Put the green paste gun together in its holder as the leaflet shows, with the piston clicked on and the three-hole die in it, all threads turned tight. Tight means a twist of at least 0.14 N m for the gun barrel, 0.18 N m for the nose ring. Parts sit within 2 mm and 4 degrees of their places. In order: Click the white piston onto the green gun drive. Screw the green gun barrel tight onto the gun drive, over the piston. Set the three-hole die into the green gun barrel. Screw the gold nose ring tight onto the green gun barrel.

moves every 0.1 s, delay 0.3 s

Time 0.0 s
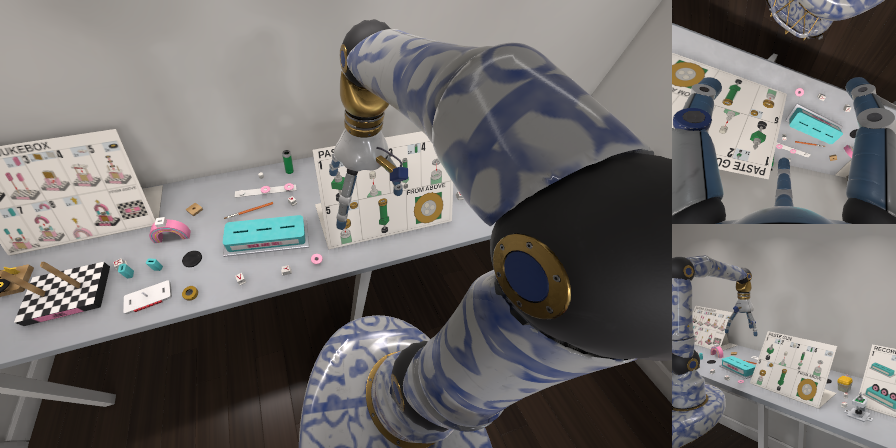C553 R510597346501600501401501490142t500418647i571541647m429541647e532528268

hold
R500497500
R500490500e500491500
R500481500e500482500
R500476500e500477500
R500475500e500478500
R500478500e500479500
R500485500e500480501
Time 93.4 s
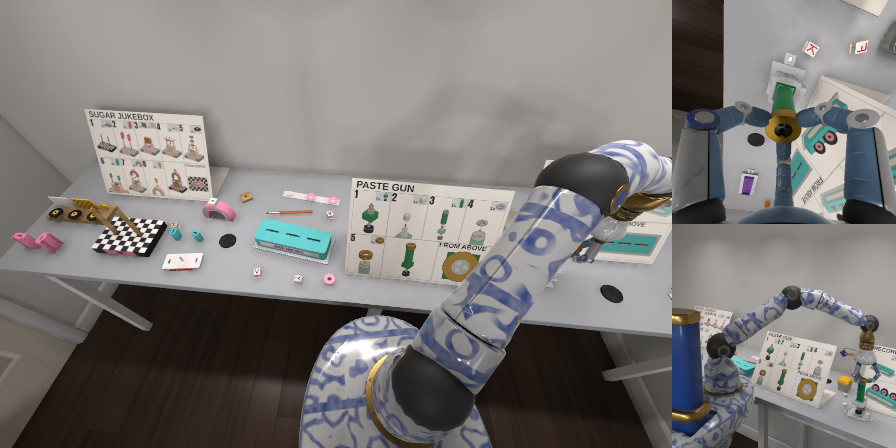C553 R653650347500600500553500585032t500475632i520511632m479512632e581567318

R500502499499560500500
R500502499500560500500
R500502499500561500500
R500502499499561500500e495510511
R500502499499561500500
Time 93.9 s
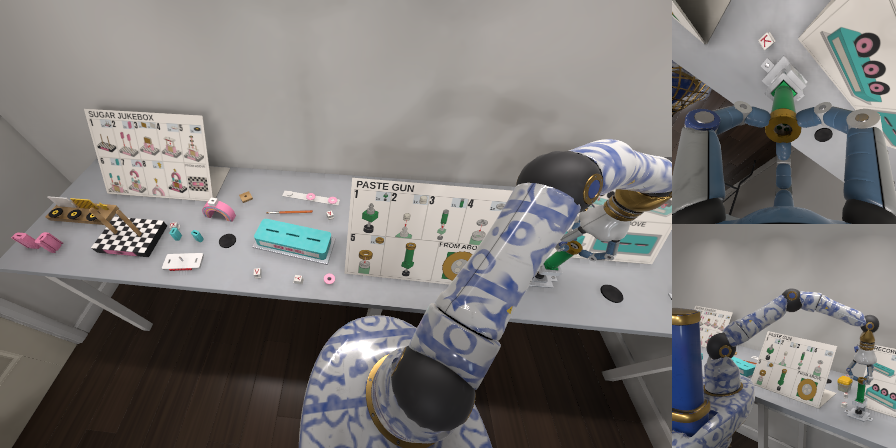C553 R653650347500600500600500493032t500475632i520511632m479511632e578570323

R500502499499560500500
R500502499500561500500
R500502499500561500500e495511510
R500502500499560500500
R500502500499561500500
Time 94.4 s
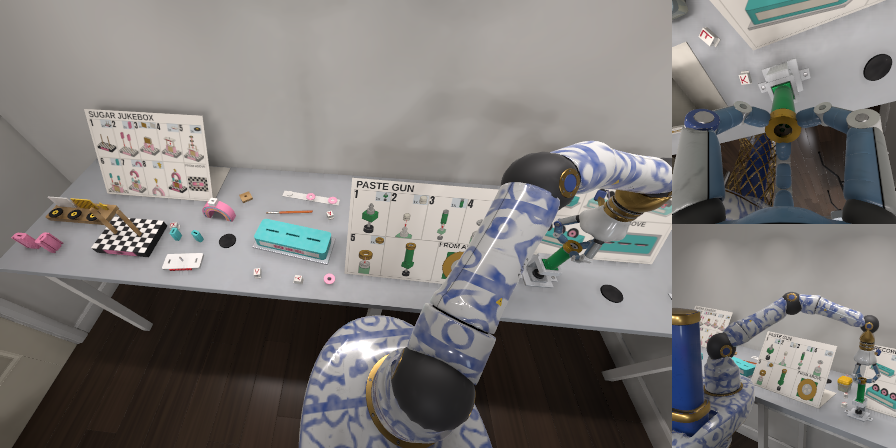C553 R653650347500600500541500409032t500475631i520511632m479511632e576574327

R500502500499561500500
R500502500499556500500
R500502500499537500500
hold
R500502499500503500500
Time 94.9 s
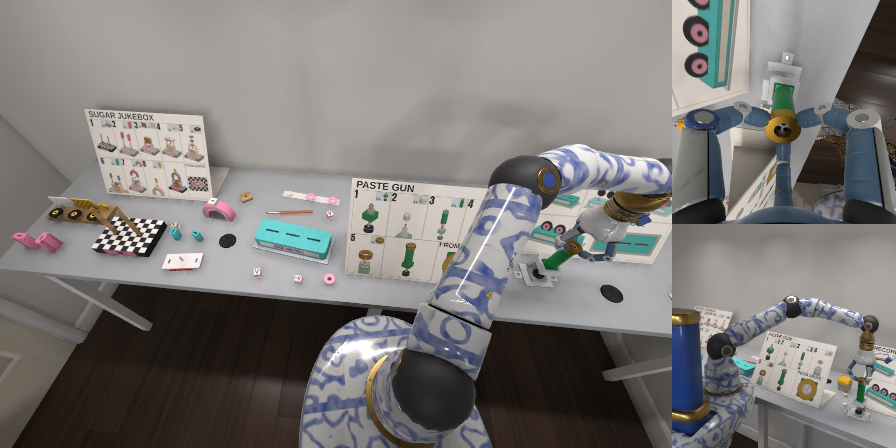C553 R653650347500600500441500419032t500475631i520511632m479511632e574579331

hold
hold
R500501500t500508496i489494494m512494494
R500500500500498500500t500503499i496498499m504498499
R501499500500495500500t500499500i500500501m500500501
R501499500500489500500t500498500i501501500m499500500
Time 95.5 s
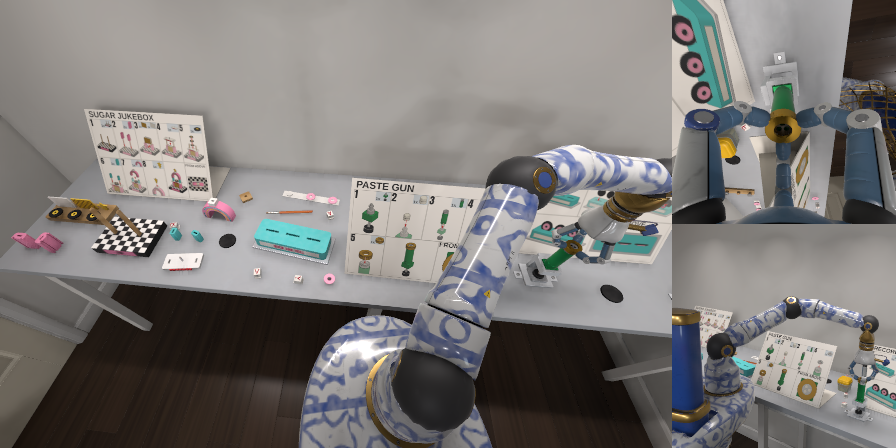C553 R653650347500600500431500428032t500475631i520511632m479511632e574579331

R500500500500471500500i502501499m499501499e500499499
R500500500500452500500t500498499i502501499m499501499
R500500500500443500500t500496501i505502500m496503500
R500500500501441500500t500496500m496504500
R500501500501440500500t500498500m497503500
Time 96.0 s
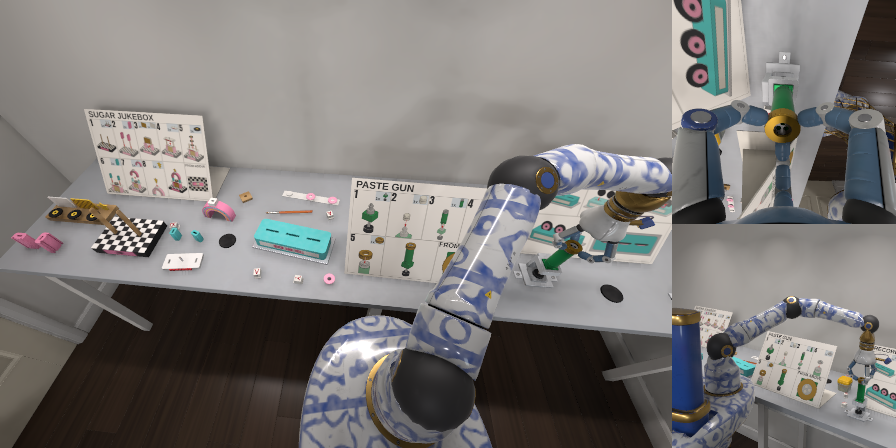C553 R653650347500600500465500406037t500472632i522513632m477512632e575578330

R500500500501440500500t500500501e503493494
R500500501501440500500t500501501
R500501501501441500500
R500500500501440500500
R500500500501440500500
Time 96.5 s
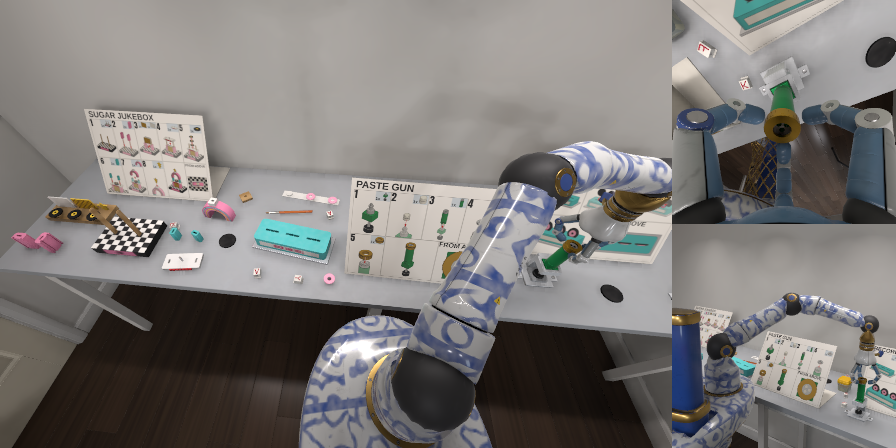C553 R653650347500600500565500424045t500469633i526515632m473515632e576573326

R500499500500440500500
R500499500500440500500e504494493
R500500500501441500500
R499500500501441500500
R500500500501440500500
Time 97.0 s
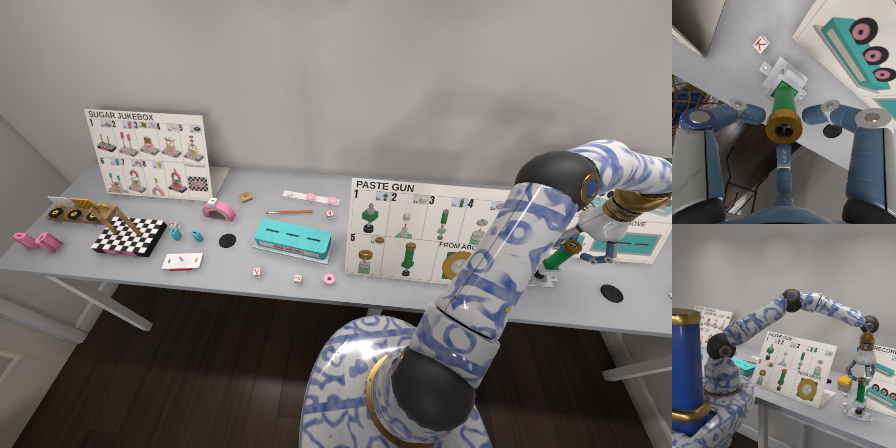C553 R653650347500600500598500522045t500470633i526515632m473515632e579569322

R500499500500440500500
R500499500500441500500
R499499500501441500500e505496492
R499500500501441500500
R500500501501441500500
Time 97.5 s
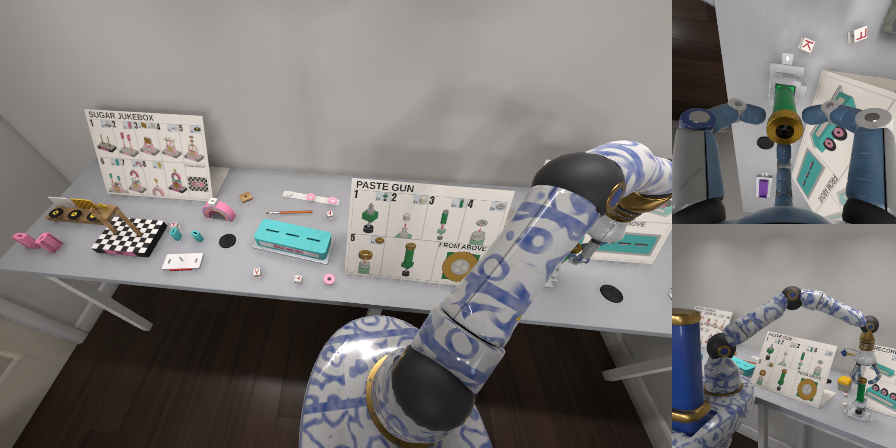C553 R653651347500600500527500596045t500470633i526515632m473515632e582566316

R500499500500441500500
R500500500500441500500
R500500500501441500500
R500500500501444500500
R500499500501464500500
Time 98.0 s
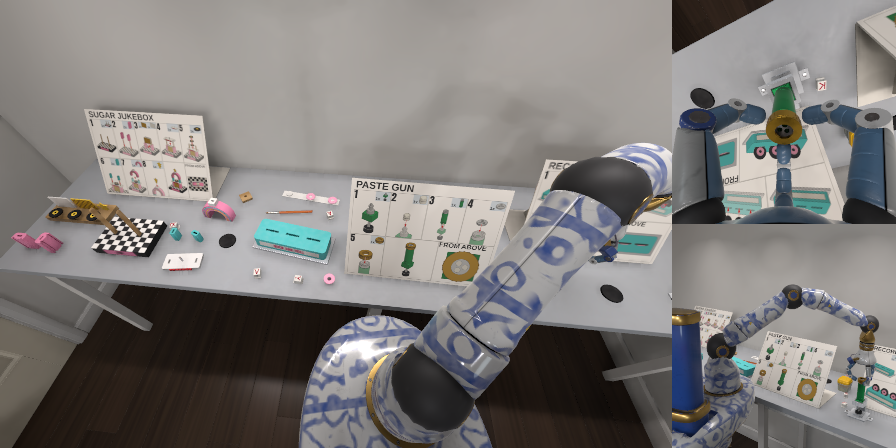C553 R653651347500600500429500570045t500470633i526515632m473515632e585564311

hold
R500500500500498500500
hold
Rt500504500i498499500m502499500
R500500500500501500500t500506500i496498500m504498500
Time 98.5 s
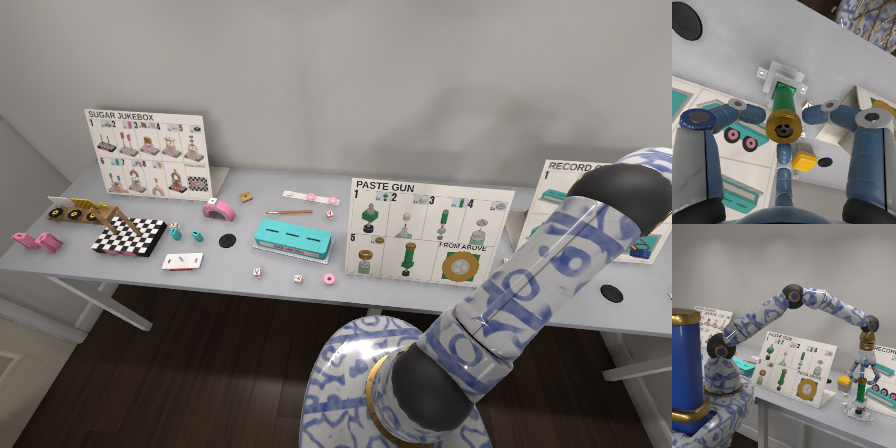C553 R653651347500600500403500524045t500470633i526515632m473515632e587563308

R500501500500502500500t500506500
R500501500500504500500t500504500i496498500m504498500
R500500500500506500500t500499500i496498500m504498500
R499500500500510500500t500498500i501500500m504498500
R500501500500517500500t500503498i495497497m505497497
R500501500499533500500t500508496i489494494m509494494
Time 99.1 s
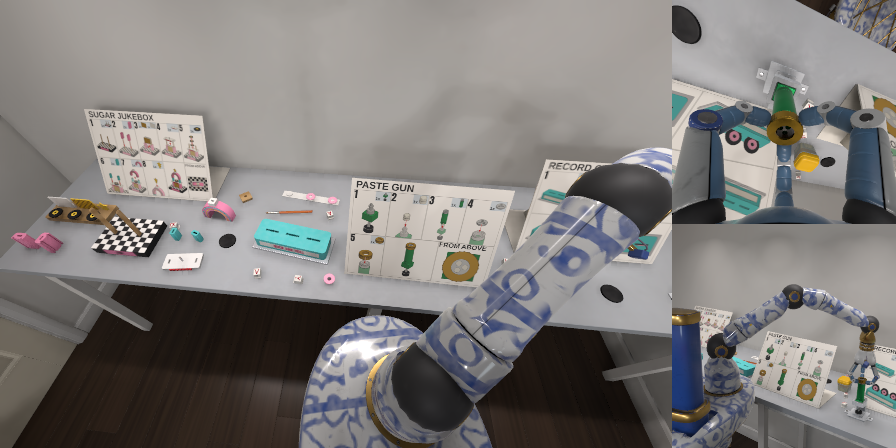C553 R653651347500600500404500529035t500475633i522513633m477513633e587563308

R500501499499548500500t500509496i489494494e493503512
R500500500499556500500t500508496m509494495
R500500500499558500500t500509496i489494494m510493494
R500500500499559500500t500510495i487493493m511492493
R500500499499558500500i487493491m512491492
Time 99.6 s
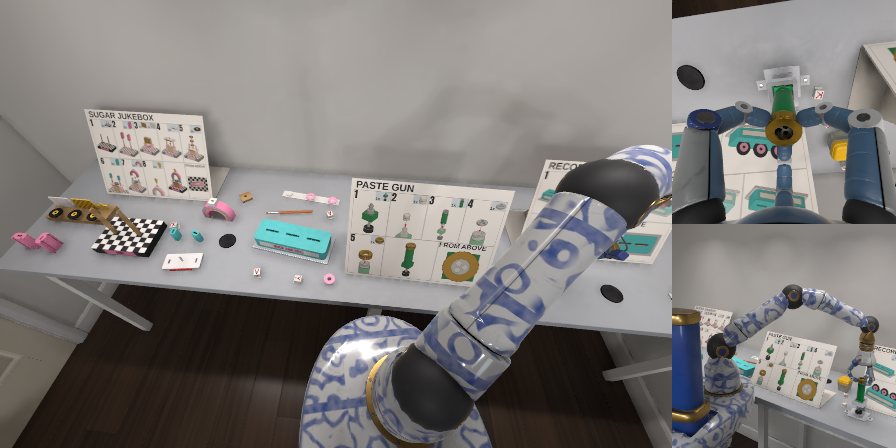C553 R653651347500600500441500581032t500476632i521511632m479513631e584564312

R500500499499558500500t500510494i487492492
R500500500500559500500
R500500500500559500500
R500500500499559500500e493508512
R500500500499559500500
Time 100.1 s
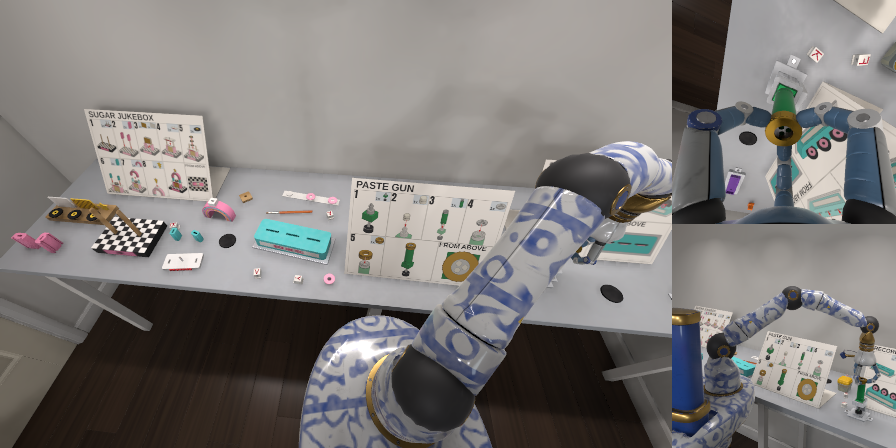C553 R653651347500600500541500591032t500476632i520511631m479512631e581566317

R501500500499558500500
R500500499500558500500
R500500499499558500500
R500500499499558500500
R501500499499559500500m511490493e495510511
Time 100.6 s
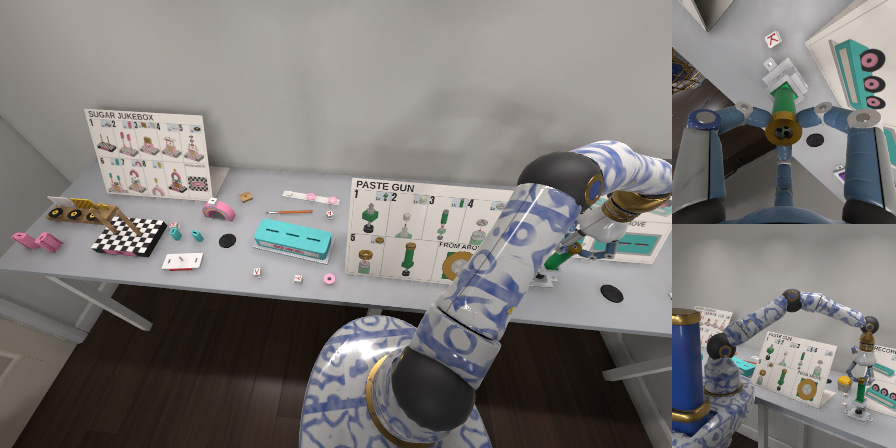C553 R653651347500600500600500509032t500476632i521511631m479512631e578570322

R500500499499558500500
R500500500499559500500
R500500500499558499500
R500500499499559499500
R500500499500558500500
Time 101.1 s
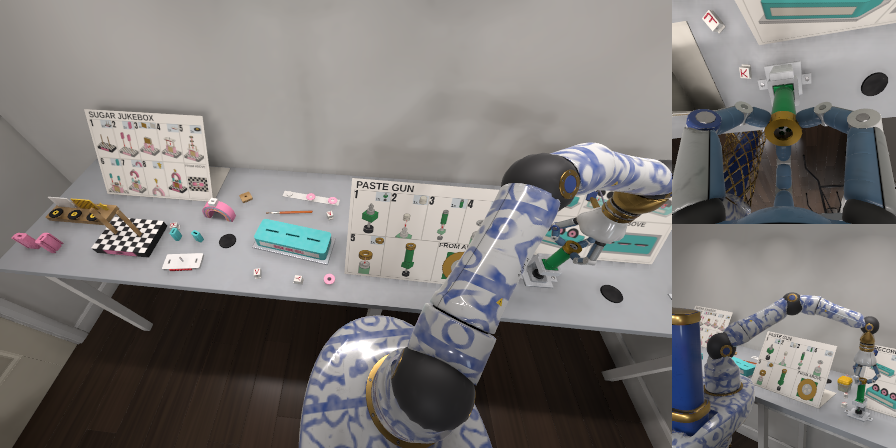C553 R653652347499600500557500418032t500476632i520511631m479512631e576575327

R500500500500559500500e497511508
R500500500499558500500
R500500500499554500500
R500500499499535500500
hold
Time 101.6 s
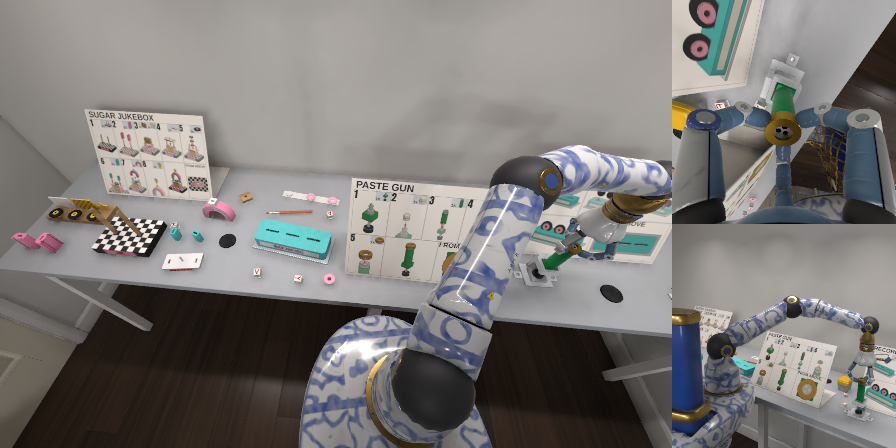C553 R653651347500600500456500410032t500476632i520511631m479511631e574579331

R501500500500502500500i489492493m512491492
hold
Rt500508496i492494495m509493494
R500499500t500503499i497498499m503497499
R500499500500498500500t500499500i500501500m500500501
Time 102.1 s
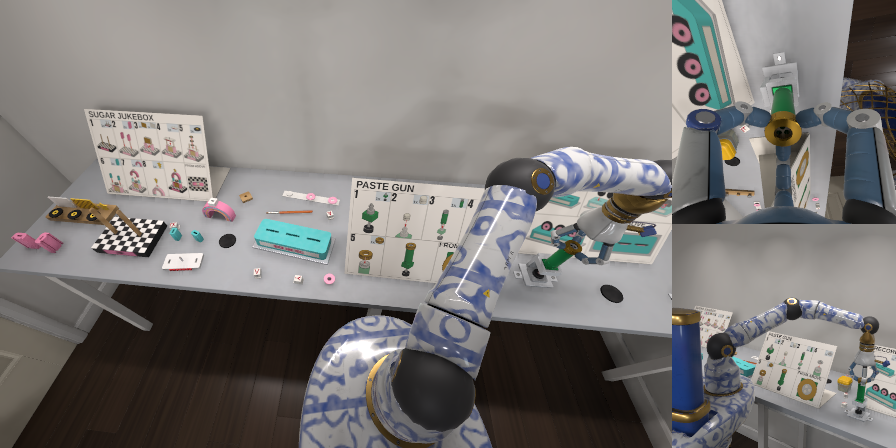C553 R653652347500600500431500428032t500476632i520511631m479511631e574580331

R500499500500495500500t500499500i501501500m499500500
R500499500500489500500t500498499m499501499
R500500500500471500500t500498499i502500499m498501499
R500500500500452500500t500496500i504501499m497502499e501494496
R500499500501442500500t500497500i503501500m497502500
R499499500501440500500i503502500m498501500
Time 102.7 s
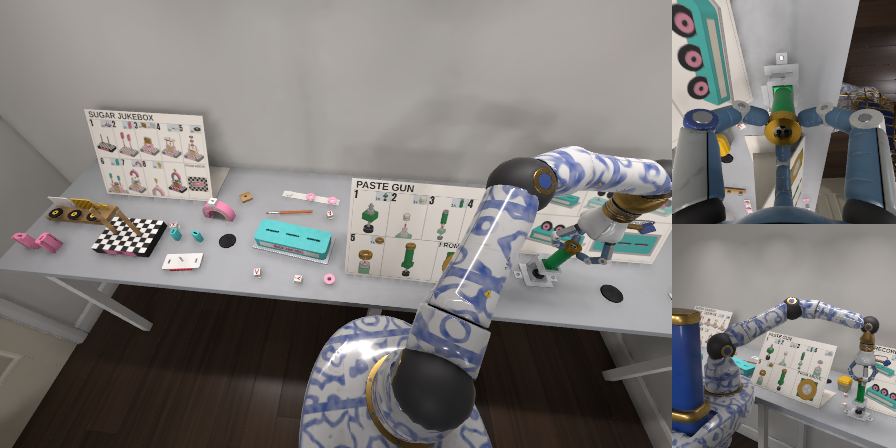C553 R653651347500600500447500415037t500473632i522513632m476512632e575579331

R500499499501440500500t500499500i502502501m499501501e502492494
R500500500501441500500t500500501
R500500500501440500500t500500501i501501501m500501501
R499499500501441500500
R500499500501441500500
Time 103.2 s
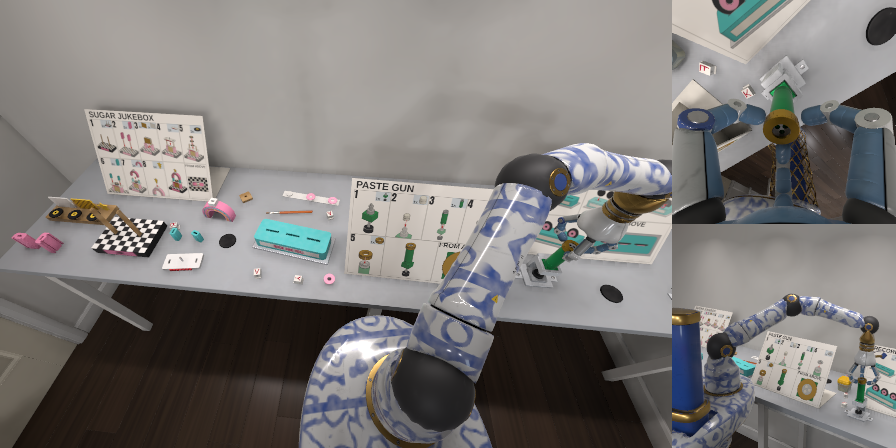C553 R653651347500600500548500412044t500469632i526515632m473514632e576575327

R500500500500440500500
R500499500500440500500e504494493
R499499500501440500500
R500499500501440500500
R500500500501440500500
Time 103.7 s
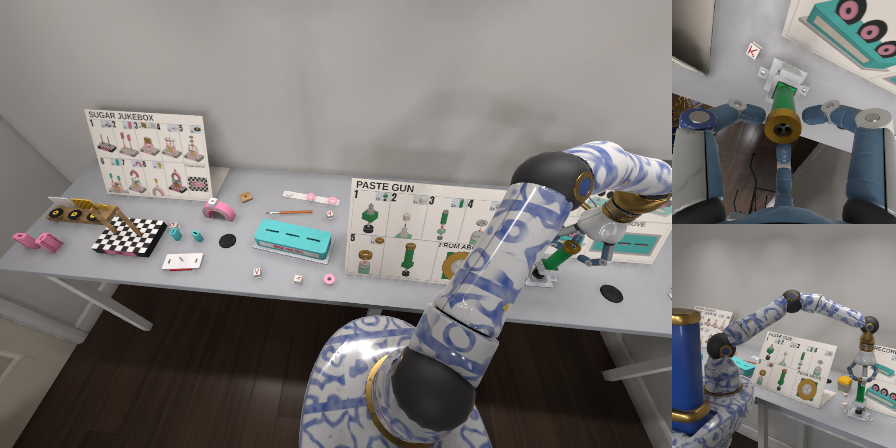C553 R653651347500600500600500500045t500470633i526515632m473515633e578570323

R500500501500440500500
R500500501500440500500
R500499500501441500500e505496491
R499499500501441500500
R499499500501440500500
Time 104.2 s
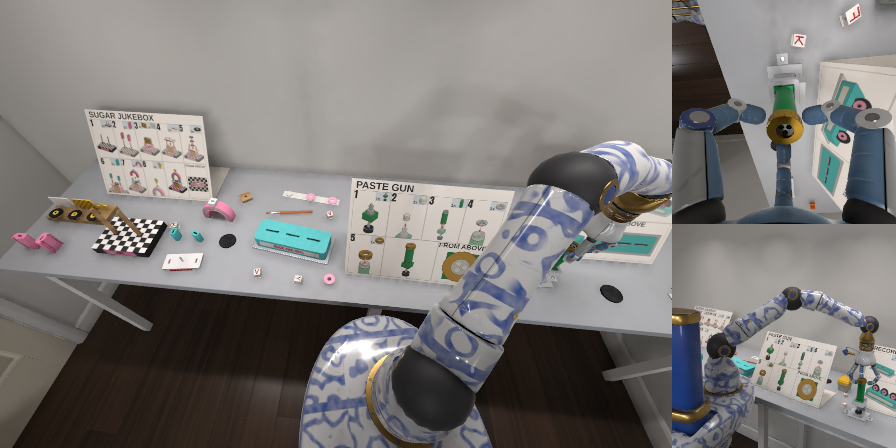C553 R653651347500600500547500588045t500470633i526515632m473515633e581567318

R500500500500441500500
R500500500500441500500
R500500500501440500500
R500499500501440500500
R500499499501445500500
